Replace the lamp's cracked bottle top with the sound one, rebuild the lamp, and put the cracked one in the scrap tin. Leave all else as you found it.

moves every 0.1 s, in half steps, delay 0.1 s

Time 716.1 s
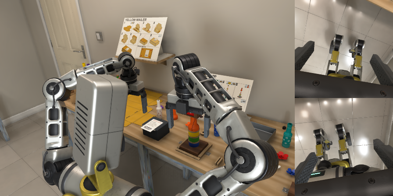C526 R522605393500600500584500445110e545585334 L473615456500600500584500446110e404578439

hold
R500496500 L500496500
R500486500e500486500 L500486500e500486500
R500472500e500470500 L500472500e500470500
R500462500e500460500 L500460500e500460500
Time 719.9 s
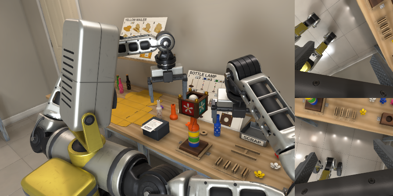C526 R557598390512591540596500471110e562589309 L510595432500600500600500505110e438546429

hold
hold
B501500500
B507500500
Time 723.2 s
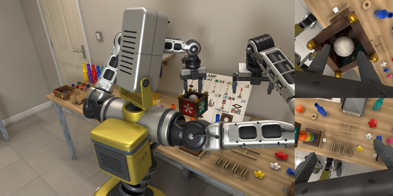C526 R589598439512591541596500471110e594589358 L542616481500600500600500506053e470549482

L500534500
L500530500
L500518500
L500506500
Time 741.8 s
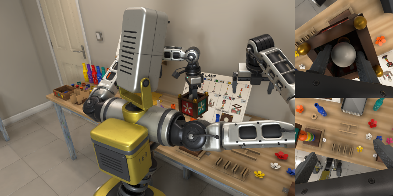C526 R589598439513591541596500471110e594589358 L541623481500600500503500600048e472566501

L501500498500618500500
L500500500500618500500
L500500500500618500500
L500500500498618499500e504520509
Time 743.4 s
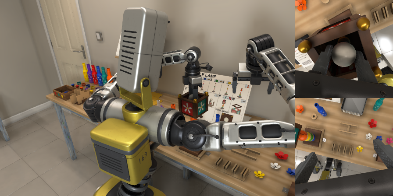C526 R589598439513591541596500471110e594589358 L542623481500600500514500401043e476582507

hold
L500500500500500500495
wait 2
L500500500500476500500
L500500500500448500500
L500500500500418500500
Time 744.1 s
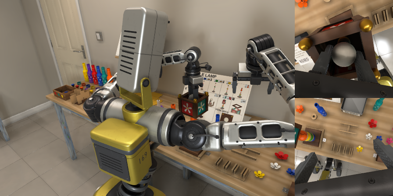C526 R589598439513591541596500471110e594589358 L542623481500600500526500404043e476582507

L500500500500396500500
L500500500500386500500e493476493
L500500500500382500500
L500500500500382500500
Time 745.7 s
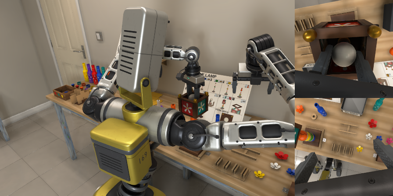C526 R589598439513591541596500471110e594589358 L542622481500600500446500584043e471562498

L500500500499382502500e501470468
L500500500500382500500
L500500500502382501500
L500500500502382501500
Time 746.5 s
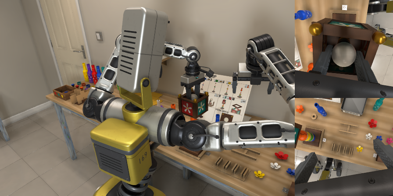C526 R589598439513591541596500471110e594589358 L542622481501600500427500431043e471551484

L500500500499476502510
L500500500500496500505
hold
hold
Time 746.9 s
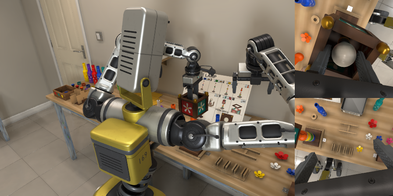C526 R589598439513591541596500471110e594589358 L542622481500600500443500418048e471549481

L500500500500504500500
L500500500500524500500
L500500500500548500500
L500500500500580500500e500514523
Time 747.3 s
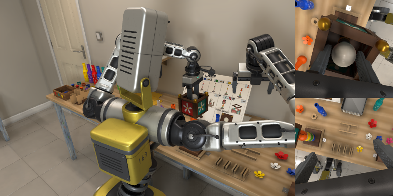C526 R589598439513591541596500471110e594589358 L542622481500600500433500426048e471550482

L500500500500604500500
L500502500500616500500
L499500502500618500500
L499500502500618500500
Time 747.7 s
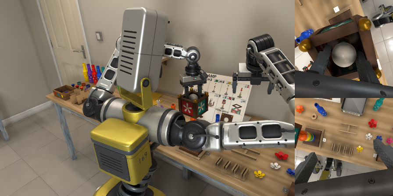C526 R589598439513591541596500471110e594589358 L542622481500600500400500494048e471554489

L500500500500616500500
L500500500500616500500e501524524
L500500500500618500500
L500500500500618500500
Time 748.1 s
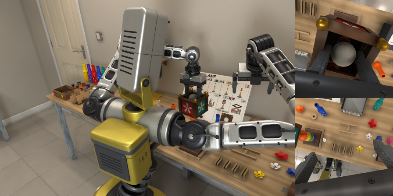C526 R589598439513591541596500471110e594589358 L541622481500600500432500573048e471560496

L500502500500618500500
L500500500498616499500
L501500498498616499500e504522517
L500500500500618500500
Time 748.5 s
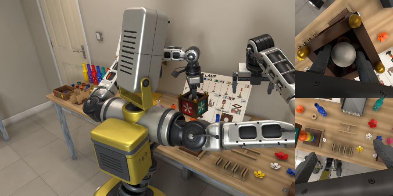C526 R589598439513591541596500471110e594589358 L541622481500600500514500599048e472566501

L500500500500618500500
L500502500500618500500
L500500500500618500500
L500500500500618500500e505520508
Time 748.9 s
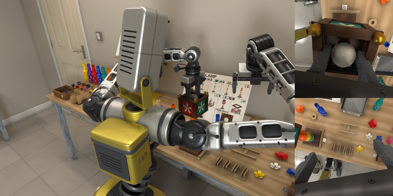C526 R589598439513591541596500471110e594589358 L542622481500600500586500552048e473572504

L500500500500616500500
L500500500500618500500
L500500500500618500500
L500500500500618500500
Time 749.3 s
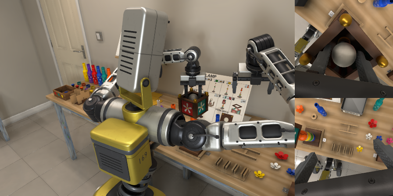C526 R589598439513591541596500471110e594589358 L541622481500600500590500456048e475578506

L501500498500618500500e505514503
L501500498500618500500
L500500500500610500500
L500502500500568500500
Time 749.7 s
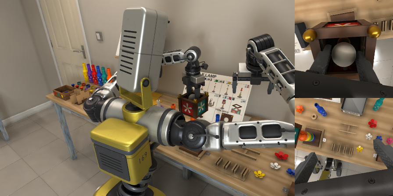C526 R589598439513591541596500471110e594589358 L542622481500600500534500406048e475581507

L500502500500524500492
L500500500
hold
L500498500500498500495
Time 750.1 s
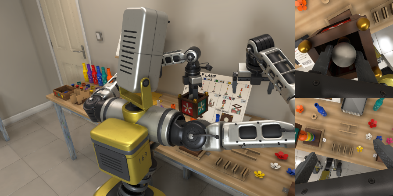C526 R589598439513591541596500471110e594589358 L542623481500600500514500401043e476582507

hold
hold
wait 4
L500496500500478500500
L500496500500450500500
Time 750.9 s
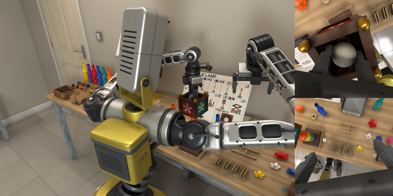C526 R589598439513591541596500471110e594589358 L542623481500600500515500401043e476582507

L500496500500418500500
L500496500500394500500
L500496500500384500500e493474493
L500496500500384500500
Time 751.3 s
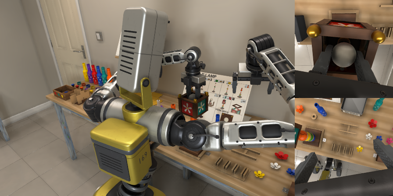C526 R589598439513591540596500471110e594589358 L542622481500600500574500433043e475578506

L500496500500382500500
L500496500500382500500
L500496500500382500500
L500496500500382500500e493472489
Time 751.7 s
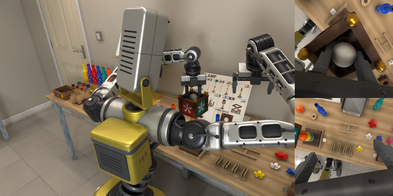C526 R589598439513591540596500471110e594589358 L542622481500600500600500503043e474575505

L500496500500382500500
L500496500500382500500
L500496500502382501500
L500496500502382501500e495470481
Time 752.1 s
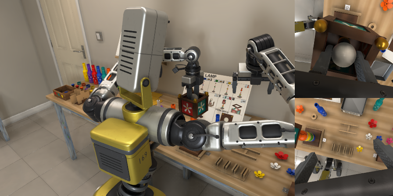C526 R589598439513591540596500471110e594589358 L542622481500600500561500580043e472570503

L500496500500382500500
L500496500500382500500
L500496500500382500500
L500496500500382500500e495468474
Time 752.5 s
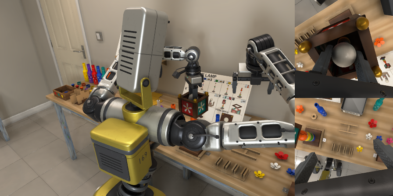C526 R589598439512591540596500471110e594589358 L542622481500600500477500597043e472564499

L500496500500382500500
L500496500500382500500
L500496500500384500500
L500496500500384500500
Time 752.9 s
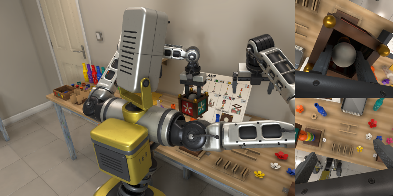C526 R589598439513591540596500471110e594589358 L542622481500600500410500543043e471558494

L500496500502382501500
L498496499501382503500e503470457
L498500499499382502500
L500500500500390500500
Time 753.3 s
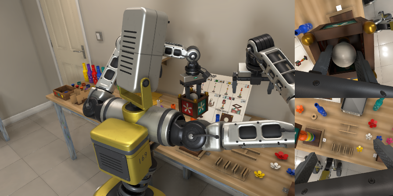C526 R589598439513591540596500471110e594589358 L542622481500600500409500458043e471552486

L500502500500432500500
L500500500500476500500
L499498502
L499494502
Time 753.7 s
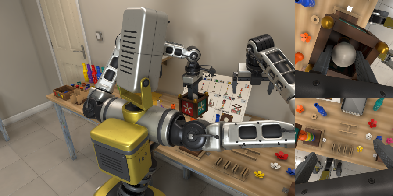C526 R589598439513591540596500471110e594589358 L542622481500600500444500417043e471549481

hold
hold
hold
L500482500
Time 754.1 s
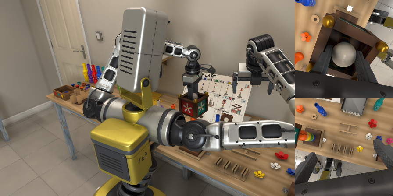C526 R589598439513591541596500471110e594589358 L541621481500600500443500418043e471549481

L500462500
L500440500
L500424500
L498412503500502500500
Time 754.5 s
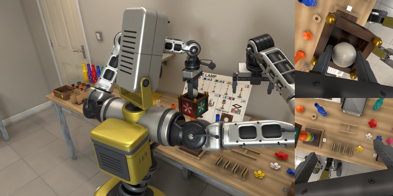C526 R589598439513591541596500471110e594589358 L542614481500600500443500418043e470548480

L498412511500508500500
L493438534500522500500
L489468559500536500500
L486490576500546500500
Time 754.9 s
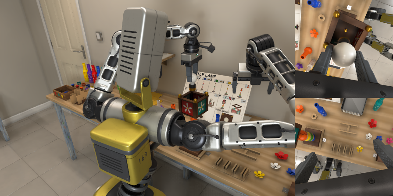C526 R589598439513591541596500471110e594589358 L541596485500600500437500423043e469547479

L484498582500550500500
L483500584500552500500
L483502584500552500500
L484504582502552501500
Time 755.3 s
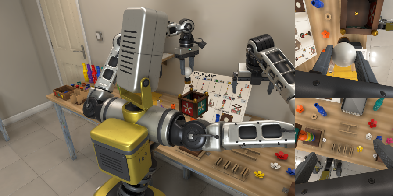C526 R589598439513591541596500471110e594589358 L538595502500600499413500450043e468552489

L485508578502550501500
L488522565501546498500
L491538553501540498500
L494554541500534500500e491520523
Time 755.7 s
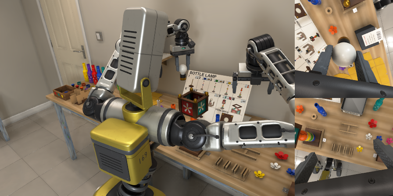C526 R589598439513591541596500471110e594589358 L535597519500600500401500485043e468558496

L495570527500528500500
L499588513500522500500
L500598504500518500500
L500604500500516500500
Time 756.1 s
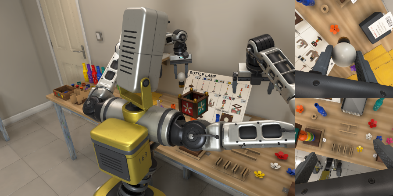C526 R589598439513591541596500471110e594589358 L534613525500600500400500507043e466563502

L500606500500514500500
L500606500500514500500
L500604500501514498500
L498604499501514498500
